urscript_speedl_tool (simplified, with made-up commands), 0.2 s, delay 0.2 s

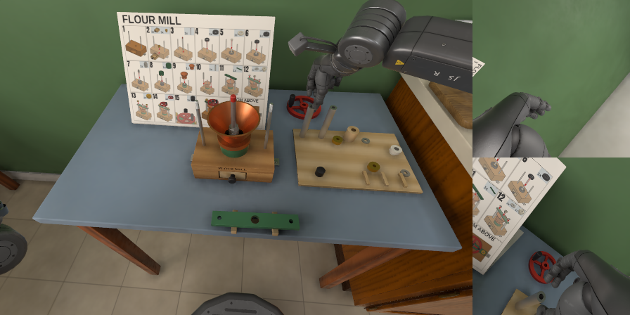R 193 346 458, 0 100 0, 7 0 100, 34, tips 15 22 125, 23 71 126, 6 71 125, -10 40 66, -22 39 59. L -424 169 203, 0 -100 0, 20 0 -98, 96, tips 15 11 123, 21 -104 125, 4 -105 125, -12 -105 122, -28 -103 103. Base. Head 4 45. Camera 1291, -1 79 62, 100 1 0

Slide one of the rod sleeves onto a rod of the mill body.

right: speedl(in_tool([0.000, 0.001, 0.062, 0.00, 0.00, 0.00]), a=5)
right: rq_move(179)
right: set_thumb([0.000, -0.008, 0.002])
right: set_index([0.000, 0.000, 0.000])
right: set_middle([0.000, 0.000, 0.000])
right: set_ring([0.000, -0.005, -0.001])
right: set_little([0.000, 0.000, 0.000])
left: speedl(in_tool([0.000, 0.000, 0.000, 0.00, 0.00, 0.00]), a=5)
left: rq_move(0)
left: set_thumb([0.000, 0.000, 0.000])
left: set_index([0.000, 0.000, 0.000])
left: set_middle([0.000, 0.000, 0.000])
left: set_ring([0.000, 0.000, 0.000])
left: set_little([0.000, 0.000, 0.000])
set_base([0.000, 0.000, 0.00])
set_head([0.00, 0.00])
